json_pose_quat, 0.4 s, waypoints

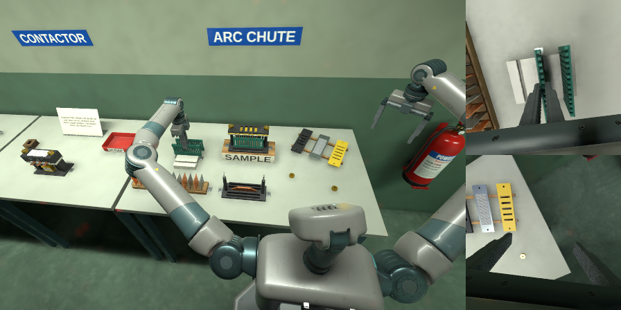R 602 -359 278, 0 0 -100, -58 -81 0, 128. L 641 561 95, 0 0 -100, 100 0 0, 10. Base. Camera -168 156 923, 67 13 -73, 13 -99 -6
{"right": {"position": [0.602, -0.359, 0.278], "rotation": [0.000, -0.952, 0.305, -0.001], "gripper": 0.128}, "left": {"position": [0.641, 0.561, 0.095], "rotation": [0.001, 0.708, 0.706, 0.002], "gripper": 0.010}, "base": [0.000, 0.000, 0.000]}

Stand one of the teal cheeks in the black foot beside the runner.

{"left": {"position": [0.632, 0.547, 0.154], "rotation": [0.000, 0.709, 0.706, 0.001], "gripper": 0.007}}
